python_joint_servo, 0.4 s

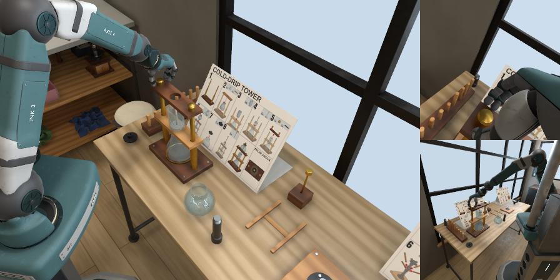R joints -74 25 106 9 25, 200 584 311, -22 16 -96, 58 81 0, 41, tips 15 19 124, 21 74 125, 4 76 126. Torso joints 677. Base. Camera 529 -365 993, -12 71 -70, 99 17 0
arm.servo_j([-1.290, 0.437, 1.854, 0.155, 0.432])
arm.gripper.move(0.041)
arm.move_thumb(0.015, 0.019, 0.124)
arm.move_index(0.021, 0.074, 0.125)
arm.move_middle(0.004, 0.076, 0.126)
torso.move(0.677)
base.move(0.000, 0.000, 0.000)

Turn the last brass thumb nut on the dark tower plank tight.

arm.servo_j([-1.307, 0.458, 1.786, 0.248, 0.134])
arm.gripper.move(0.038)
arm.move_middle(0.004, 0.070, 0.124)
